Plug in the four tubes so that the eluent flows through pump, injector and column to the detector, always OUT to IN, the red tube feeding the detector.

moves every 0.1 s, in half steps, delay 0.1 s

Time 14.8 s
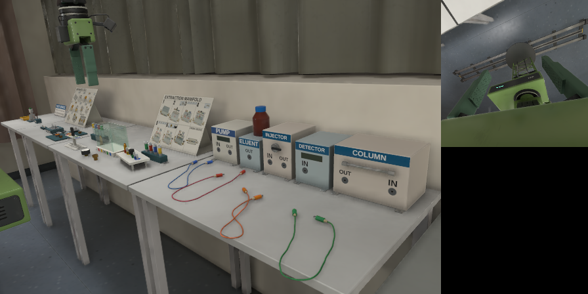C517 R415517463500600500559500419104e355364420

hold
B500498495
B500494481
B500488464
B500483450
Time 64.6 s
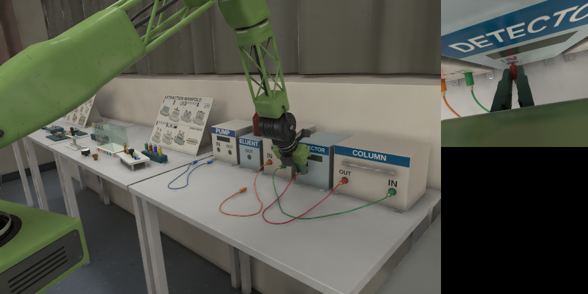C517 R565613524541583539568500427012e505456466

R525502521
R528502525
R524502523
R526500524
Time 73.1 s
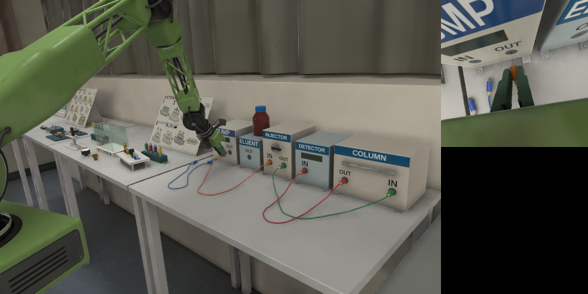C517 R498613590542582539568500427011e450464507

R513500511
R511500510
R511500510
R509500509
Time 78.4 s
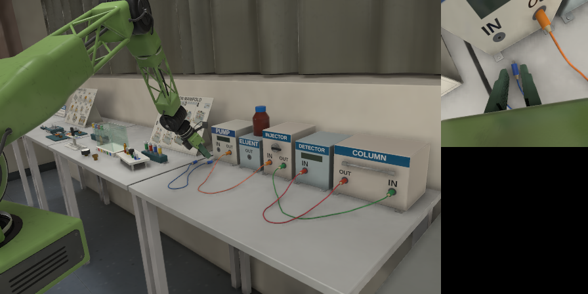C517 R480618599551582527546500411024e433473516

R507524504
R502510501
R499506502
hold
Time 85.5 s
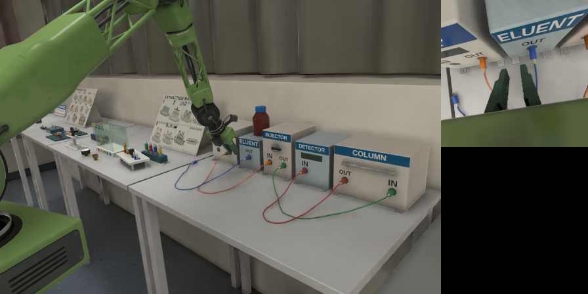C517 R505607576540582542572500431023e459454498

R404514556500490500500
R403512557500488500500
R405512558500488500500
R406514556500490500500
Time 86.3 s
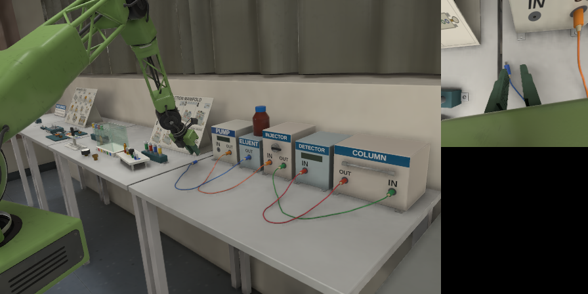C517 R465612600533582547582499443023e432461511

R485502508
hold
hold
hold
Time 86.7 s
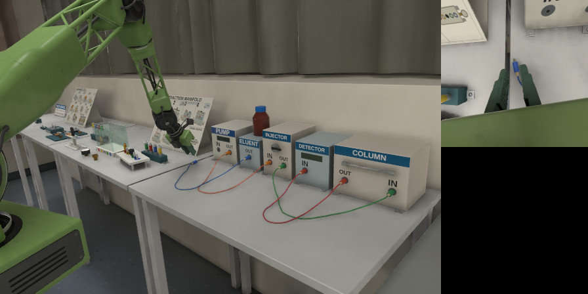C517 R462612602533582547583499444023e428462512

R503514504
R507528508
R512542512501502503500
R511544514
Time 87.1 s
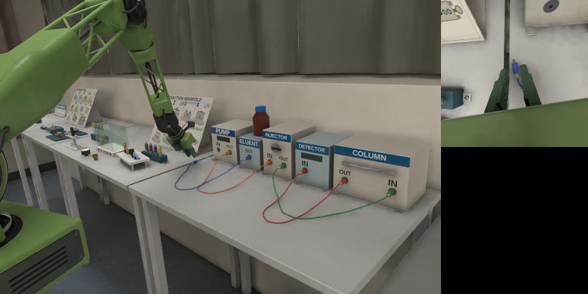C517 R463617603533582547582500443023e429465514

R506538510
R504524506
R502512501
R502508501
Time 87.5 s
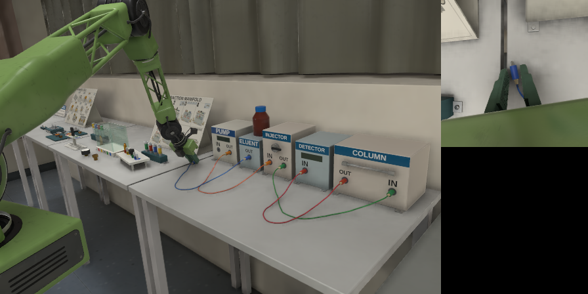C517 R464624605532582547582501443023e431472517

hold
hold
R500500500500502500477
hold
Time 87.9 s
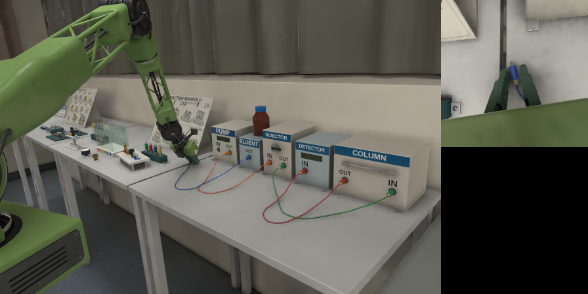C517 R464624605532582547582501443023e431473517

hold
hold
hold
hold
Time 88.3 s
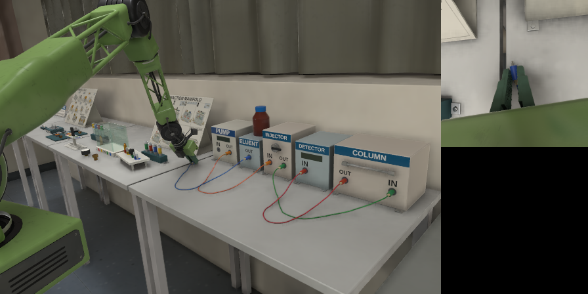C517 R464624605533582547582501442012e431473517

hold
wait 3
R498500499
hold
hold
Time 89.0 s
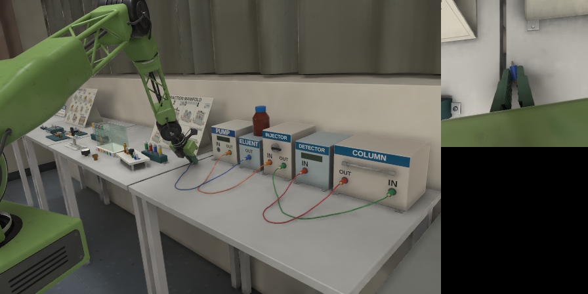C517 R464624605533582547582501442012e431473517

hold
R502482501
R508464497500504500500
R531450486500512500500
R557450479500520500500
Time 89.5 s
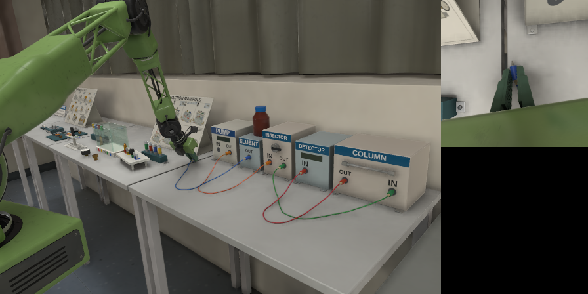C517 R465620605533582547581501441012e430470516

R576464481500524500500
R578484491498522499500
R558500504498514499500
R534504512500506500500
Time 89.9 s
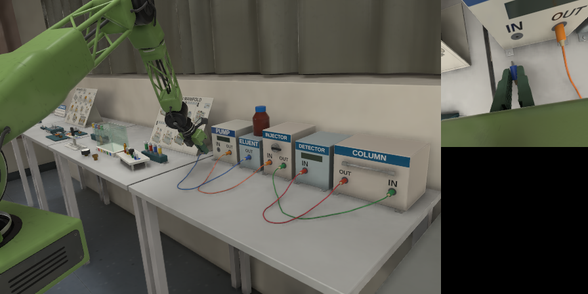C517 R480613601540582540571500429012e437466512

R514502511
hold
hold
hold
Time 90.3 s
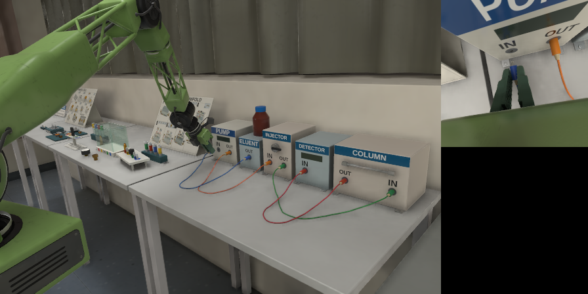C517 R484613603541582539569500427012e439468512

R507502504501502498500
R514500507
R517500511
R515498510
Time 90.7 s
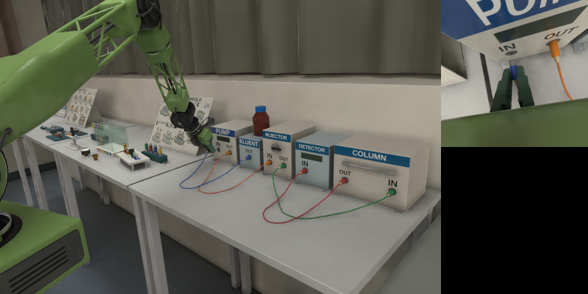C517 R486613604542582539568500427012e440469513

R513500511
R511500510
R510500507
R513500511
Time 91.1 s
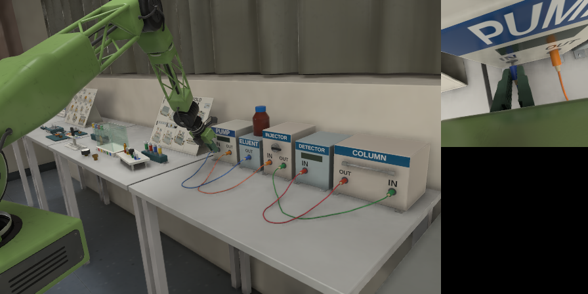C517 R488613606542582539568500427012e441470513

R515500514
R517500515
R520500519
R523500522
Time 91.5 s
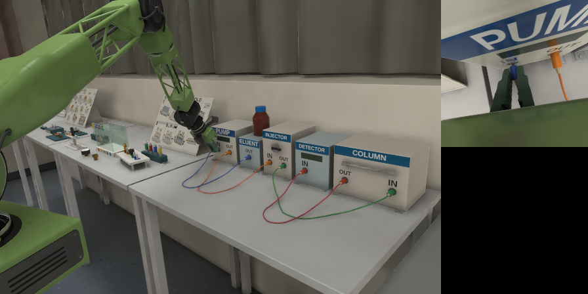C517 R489613606541583538568500427012e442471513

R525500526
R529500527
R524498523
hold
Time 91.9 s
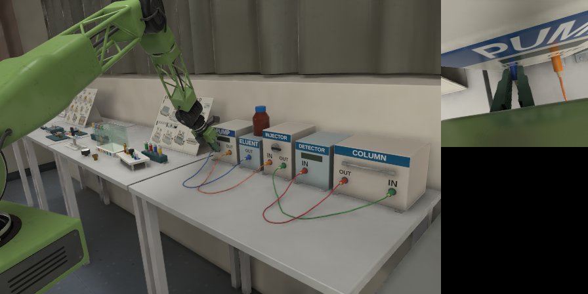C517 R490613607540583538568500427012e443472513

hold
R514498513
R503498504
R500498500
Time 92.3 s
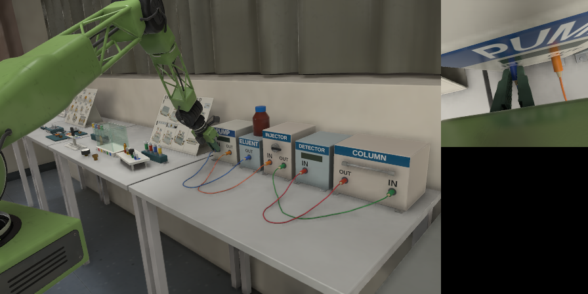C517 R490613607540583538568500427012e443472513

R502498496
hold
hold
R500500500500500500500
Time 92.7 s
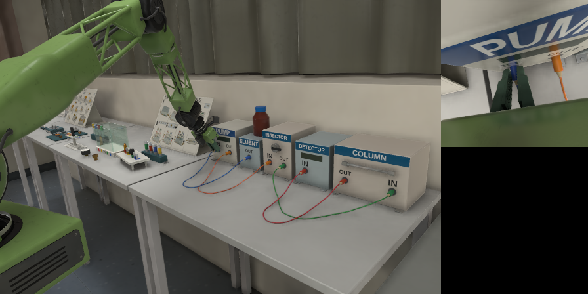C517 R490613607541582540568501427012e443471513

hold
hold
hold
R500500500500500500511
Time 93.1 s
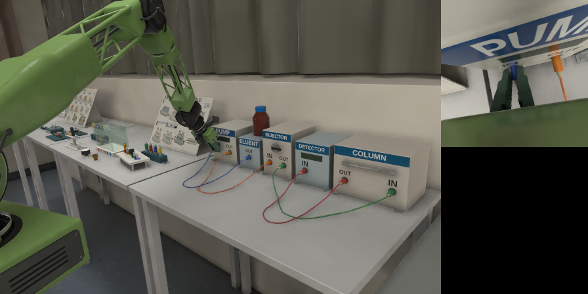C517 R490613607541582540568501427012e443471513

hold
hold
R498500499
R498498499
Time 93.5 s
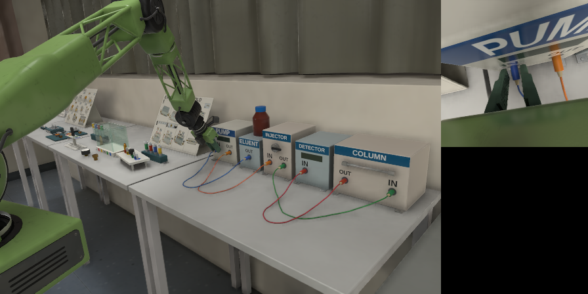C517 R490613607541582540569501427023e442471513

R493486492
R485468481
R472444471
R462424464498502499500
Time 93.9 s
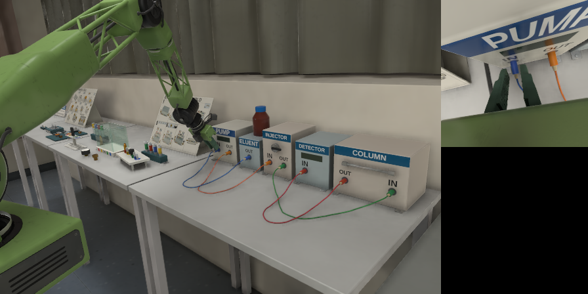C517 R487608605541582540569501427023e441467512

R457418461
R457420461500500500500
R467438468
R479460479
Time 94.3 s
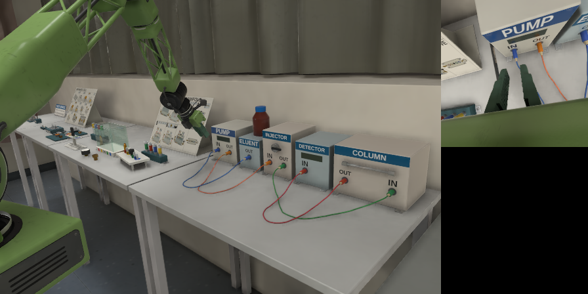C517 R478591596542582540568500427023e434449504

R491482491
R497494496
hold
hold
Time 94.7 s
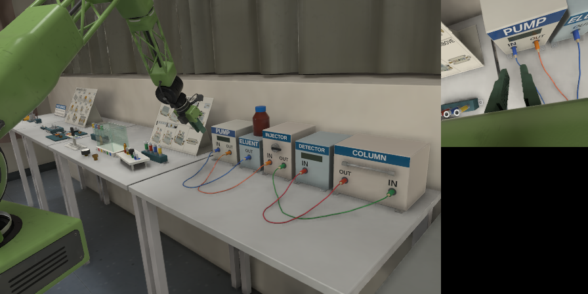C517 R476587594542582539568500427023e432444501

hold
hold
hold
hold
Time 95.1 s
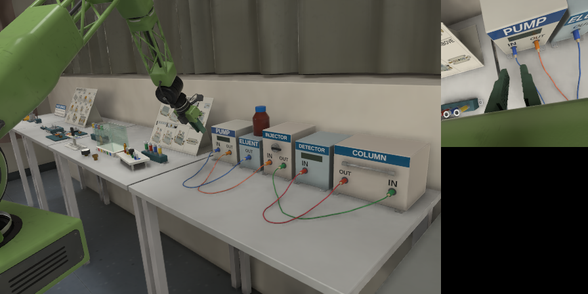C517 R476587594542582539568500427023e432444501

hold
hold
hold
hold
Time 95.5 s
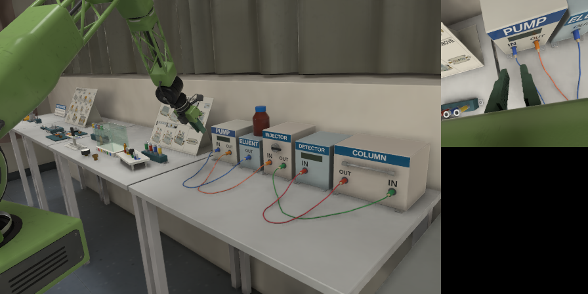C517 R476587594542582539568500427023e432444501

done
